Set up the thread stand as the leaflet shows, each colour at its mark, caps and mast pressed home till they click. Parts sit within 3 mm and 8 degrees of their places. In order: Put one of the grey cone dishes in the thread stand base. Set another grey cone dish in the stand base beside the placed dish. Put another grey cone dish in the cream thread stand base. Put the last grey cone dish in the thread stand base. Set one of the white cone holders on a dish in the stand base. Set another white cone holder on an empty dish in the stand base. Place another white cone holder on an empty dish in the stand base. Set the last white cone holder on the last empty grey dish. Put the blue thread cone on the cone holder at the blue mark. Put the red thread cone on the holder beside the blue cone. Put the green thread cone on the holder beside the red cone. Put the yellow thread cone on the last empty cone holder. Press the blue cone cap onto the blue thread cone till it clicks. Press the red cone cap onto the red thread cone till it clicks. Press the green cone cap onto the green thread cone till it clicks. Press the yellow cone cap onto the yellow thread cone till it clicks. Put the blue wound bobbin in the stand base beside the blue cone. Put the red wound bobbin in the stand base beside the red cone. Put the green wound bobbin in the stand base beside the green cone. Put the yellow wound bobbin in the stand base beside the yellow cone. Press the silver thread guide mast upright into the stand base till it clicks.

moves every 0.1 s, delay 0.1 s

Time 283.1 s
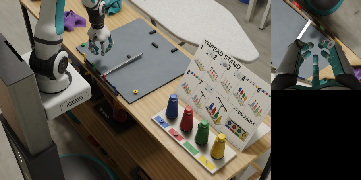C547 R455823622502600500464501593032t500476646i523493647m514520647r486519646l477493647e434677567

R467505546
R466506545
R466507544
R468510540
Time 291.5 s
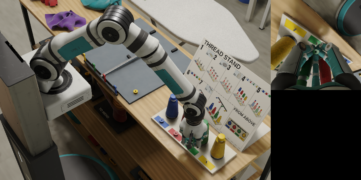C547 R558834492507600507463496593015t500484646i515495646m508513646r490513646l485495646e485698509

hold
hold
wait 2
R498499501
hold
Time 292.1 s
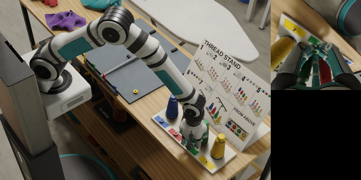C547 R558834493508599507463497593015t500484646i515495646m508513646r490513646l485495646e485698509

hold
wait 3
Rt499509495m495491494r506491494l510502495
hold
hold
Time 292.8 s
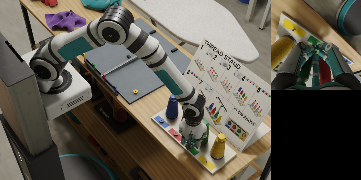C547 R558834493508599507463497593015t500484646i515495646m508513646r490513646l485495646e485698509

R497505500
R496510499
R497513499
R499513500
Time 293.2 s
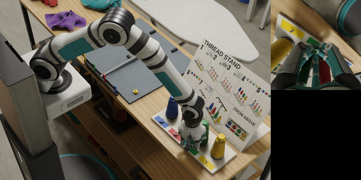C547 R557837492508599507463497593015t500484646i515495646m509513646r490513646l485495646e486699509

R499511501
R499507501
R498506500
R498505500
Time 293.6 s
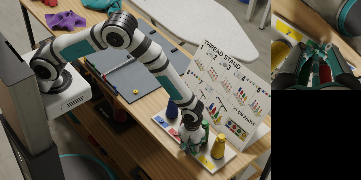C547 R557842493508599507463497593015t500484646i515495646m508513645r490513646l485495646e488703508

R498503500
hold
hold
hold
Rt499505498i496502498m498496498r503496498l505501498
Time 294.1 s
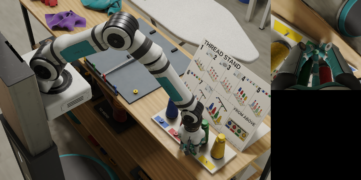C547 R557843493508599507463497593015t500484646i515495646m508513645r490513646l485495646e489703508

Rt500501500i500500501m500500501r501500500l501500500
Rt500499500i501500500m500501500r500501500l499500500
Rm501500499
Rt500499499i501499499m501500499r500500499l499500499
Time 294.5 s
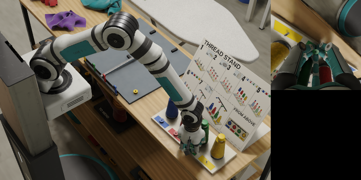C547 R557843493508599507463497593018t500483647i515495646m509514646r489515646l483495647e489703508

Rt500499499i502499499m501501499r499501499
Rt500496499i505498500m503503500r497503499l497498499
Rt500496500i504499500m502503500l496498499
Rr499502501l497499500
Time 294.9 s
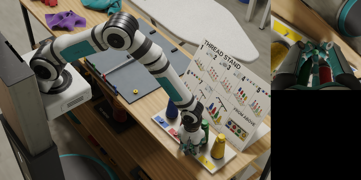C547 R557843493508599507463497593023t500480645i518494645m510515645r488516645l481494646e489703508

hold
hold
hold
R499490500t500498501i502499501m502502501r499501500l499500501
R499479500
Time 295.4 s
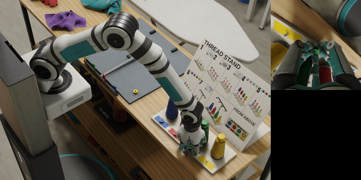C547 R557843493508599507463497593027t500478646i520493645m511517645r487518646l479493646e489703508

R497464501i502499501m502502501l499499500
R493454503i502500501r499501500
R484452508
R474460514l499500500
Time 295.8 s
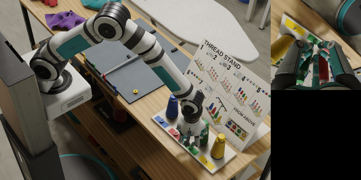C547 R555827493508599507463497593030t500477647i522493647m513519646r486519646l478493646e482695510

R464474522499499501500
R457487528
R455498533499500502500
R456504535
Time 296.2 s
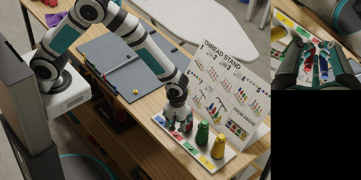C547 R540818503508600505463498593031t500477647i523493647m513519646r486519646l477493646e469683516

R458506538499500502500
R460506540499500503500
R463506542499500503500
R466506544499500502500
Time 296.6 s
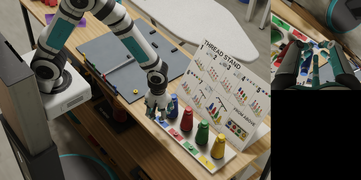C547 R522821520504600503463498593031t500477647i523493647m513519646r486519646l477493646e460677523

R469505547499500502500
R472505549499500502500
R475506550499500502500
R478506551
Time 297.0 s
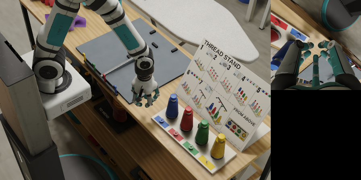C547 R508824543502600500463500593031t500477647i523493647m513519646r486519646l477493646e454674534

R481507552500500502500
R485509551
R489513546
R493515538
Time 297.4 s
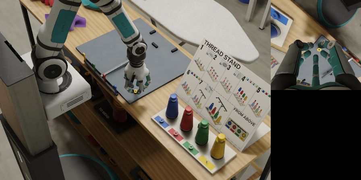C547 R501827562500600499463501593031t500477647i523493647m513519646r486519646l477493646e455675542

R496515523
R498513510
R500507502
hold
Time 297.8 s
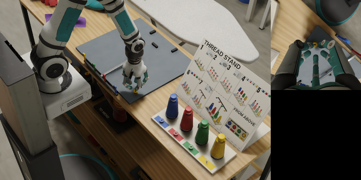C547 R500833571500600500463500593031t500477647i523493647m513519646r486519646l477493646e460679550

hold
R500499499500500500500
hold
hold
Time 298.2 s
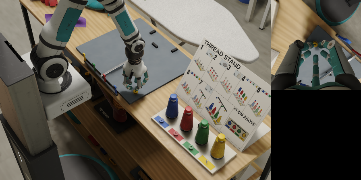C547 R500833571500600500463500593031t500477647i523493647m513519646r486519646l477493646e460679550

hold
hold
R499500498
R500500498
R500500498
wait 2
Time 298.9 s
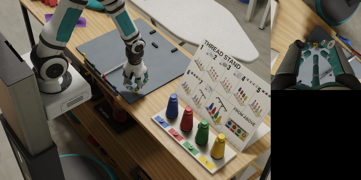C547 R500834571500600500463500593031t500477647i523493647m513519646r486519646l477493646e460680550

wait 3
R501506499
R502513499
R501518499
R500519499
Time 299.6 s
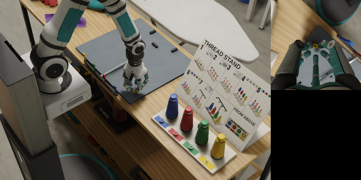C547 R500836571500600500463500593031t500477647i523493647m513519646r486519646l477493646e463681551

R500516499
R500511499
R499505499
hold
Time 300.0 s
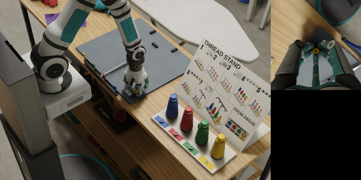C547 R501843571500600500463500593031t500477647i523493647m513519646r486519646l477493646e468686554

hold
Rt500502500i498501500m500499500r501499500l501500500
Rt500506500i495502500m498496500r503496500l504501500
Ri494502500m495493500r505494500l508502500
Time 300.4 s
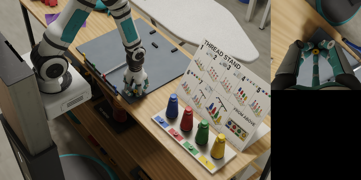C547 R500844571500600500463500593030t500478647i522493647m513519646r486519646l477493646e469686554

Rt500505500i494501500m497496500l510503500
Rt500505500i494502500m497496500r503496500l505502500
Rt500505500i495501500r503496500
Rt500503498i495502497m497496497r502496497l504502497
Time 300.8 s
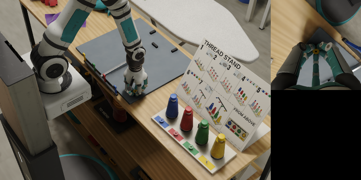C547 R500844571500600500463500593018t500484647i516495648m511514647r490514647l484494647e469686554

Rt500505496i491503494m494492494r505492494l509503494
Rt500507494i488504492m492489492r507490492l513504492
Ri489503493l512504493
Rt500504498i493502496m495494497r505495497l507503496
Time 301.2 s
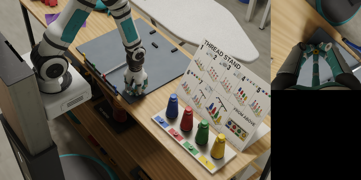C547 R501844571500600500463500593015t500485645i515495646m510512646r491513646l485494646e469686554

Rl507504496
hold
R500498499m494494496r504494496
R500491498
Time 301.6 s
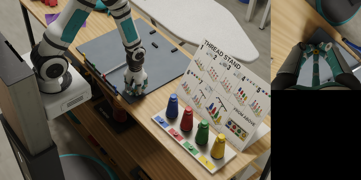C547 R500844571500600500463500593016t500485646i515495646m510513647r491513646l485495646e469686554

R501483495
R504478481
R509477466
R513479455
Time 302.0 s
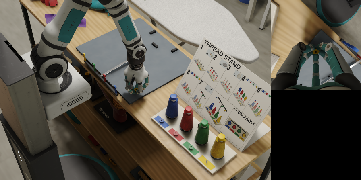C547 R503836564500600500463500593016t500485646i515495646m510513646r491513646l485495646e463680546

R516482450501500499500t500505498i492502496m493493495r505493496l508503496
R519484448t500506497i491502495m492492494r506492495l509504495
R521486447500500498500t500507496i489503494m491491493r507491494l510504494
R523488448500500498500
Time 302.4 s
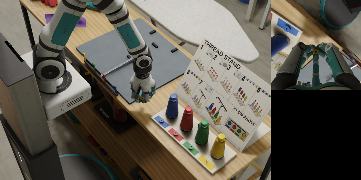C547 R511829542502600502463499593015t500485646i515495646m510513646r491513646l485494646e460677534

R525489450i490502494
R527489451501500499500t500506497
R529490452501500498500
R531491452t500505498i492502496m493493495r506492495l508504496
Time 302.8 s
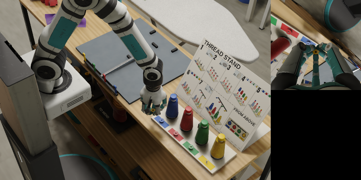C547 R521825524503600504463498593015t500485646i515495646m509513646r491513646l485494646e461677527

R533491454500500498500t500506497i491502495m492492494r507491494l509505495
R535492456501500498500t500504498i494501497m494494496r505494496l507504497
R536493458501500498500
R538494459l507504496
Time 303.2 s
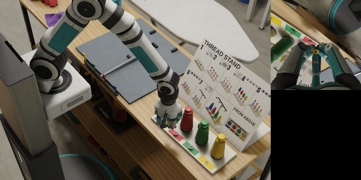C547 R535821504506600505463497593015t500485646i515495646m509513646r490513646l485494646e466681518

R540496461500500498500
R542499463
R543502464501500499500
R543508467i494501497
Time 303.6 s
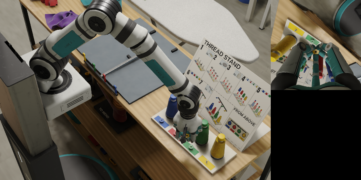C547 R553820488507600506463497593016t500485646i515495646m509513646r490513646l485494646e475689510

R541515470i493501497m493494495r505493496l508504496
R533523477t500506497i492501496m492493494r506492495l509504495
R523527485i491502495m492492493r507491494l510505494
R512523493t500507496i490502495m491491494l511505494
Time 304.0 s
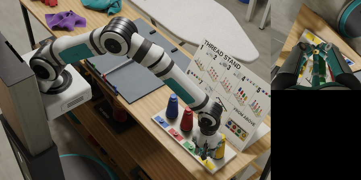C547 R571830476507600507463496593015t500485646i515495646m509513646r490512646l485494646e489707501

R504515498
R499506500t500506497i492501496m493493495r506492495l509505495
R498501500t500504498i494501498m494494496r505494496l507504496
R499499500500500499500
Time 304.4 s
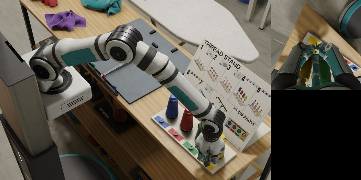C547 R572834475507599507463496593015t500485646i515495646m509513646r490513646l485494646e491711501

Ri494501497
hold
hold
hold
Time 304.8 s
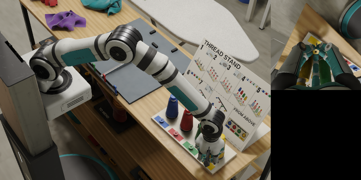C547 R572834475508599507463496593015t500484646i515495646m510513646r491513646l485494646e491711501

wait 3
R498499501
hold
R498498501
hold
hold
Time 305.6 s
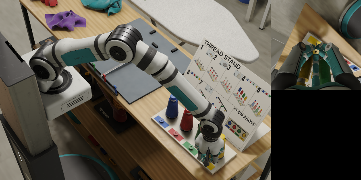C547 R572834475508599507463496593015t500484646i515495646m510513646r491513646l485494646e491710501

hold
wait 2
R499505500
R499511500
R498514500
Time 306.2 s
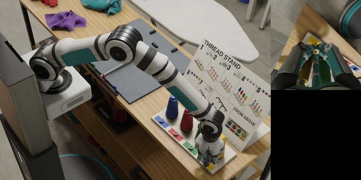C547 R572836475508599507463496593015t500484646i515495646m510513646r491513646l485494646e491711501

R498512500
R499509500
R499507500
R499506500
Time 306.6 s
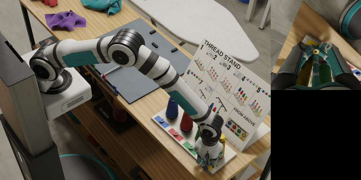C547 R572841475508599507463496593015t500484646i515495646m510513646r491513646l485494646e493714500

R499505500
R499503500
hold
hold
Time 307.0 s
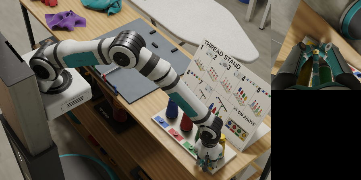C547 R572843475508599507463496593016t500484646i515495646m510513646r490513646l485494646e494716500

Rt499504498i495500498m494495496l506503497
Rt500501499i498500499m498498499r502498499l502501499
Rt500499500i501500500m500501500r500501500l499500500
Rm500501500
Rt500499500i501499500m501501500r500501500l499500500
Rt500499500i502499500r499500500
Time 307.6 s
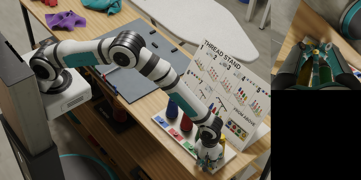C547 R572843475508599507463496593018t500483646i515495646m510514647r490514646l483494647e494716500

Rt500497500i504498501m502502500r498502500l497499500
Rt500495500i507498500m503505500r497504499l496499499
Ri507497501m504505500r498504500l496499500
Ri507497501m502503500
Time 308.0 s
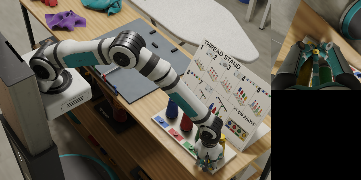C547 R572843475508599507463496593025t500480646i519494645m512517646r488517646l481493646e494716500

Rt500498501i506498502
hold
Ri505499502
Ri499500500
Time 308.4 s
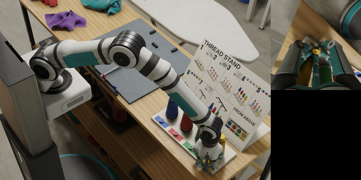C547 R572843475508599507463496593029t500478646i524492647m514518646r487518646l479493647e494716500

Ri497501499
R498498500t500497500i499501499m501502500r498502500l498500500
R498490500t500492500i503499500m503504500r496505500l494498500
R499479500t500489500i507498500m505507500r495507500l491497500
R499463501i508497500m505507500r495507500l492497500
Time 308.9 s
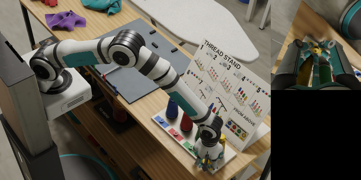C547 R572841475508599507463497593037t500473646i525492647m515521646r485521646l476492646e493715500

R498451502t500496500
R496444504i503499500l497499500
R492444509
R485450519
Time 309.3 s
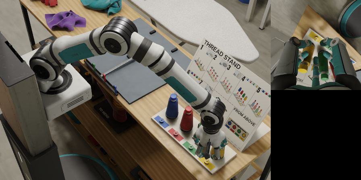C547 R571820476508599507463497593050t500467646i531490646m520527646r481527646l469490646e487704502

R478457528
R471468537
R467478542500501500500
R465485544500502501500
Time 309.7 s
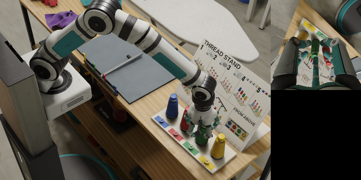C547 R559803492509599506463497593050t500467646i531490646m520527646r481527646l469490646e472686513

R465487544500503501500
R465488545500503501500
R465488545500503501500
R465488545501504501500
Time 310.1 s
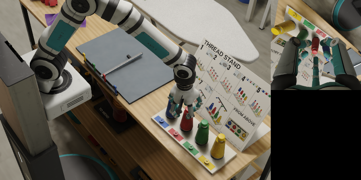C547 R544798511508600505468498595050t500467646i531490646m520527646r481527646l469490646e458676522

R465489545501504501500
R466489544500505501500
R466488544500505501500
R465488544501505501500
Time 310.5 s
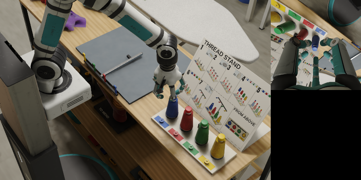C547 R530794530508600504475498597050t500467646i531490646m520527646r481527646l469490646e443670528

R465489544501505501500
R466489545501505501500
R466489545501505502500
R466488544501505502500
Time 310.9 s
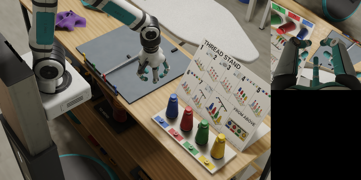C547 R517790547508600504481497598050t500467646i531490646m520527646r481527646l469490646e432668530

R466488544501505501500
R467488544501505501500
R467489544501505502500
R467488545500505502500
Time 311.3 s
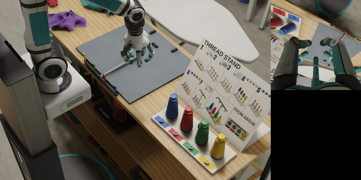C547 R502785566507600504489497599050t500467646i531490646m520527646r481527646l469490646e421667529

R467488545500505501500
R466488545501504501500
R466489545501503501500
R467490545501503501500
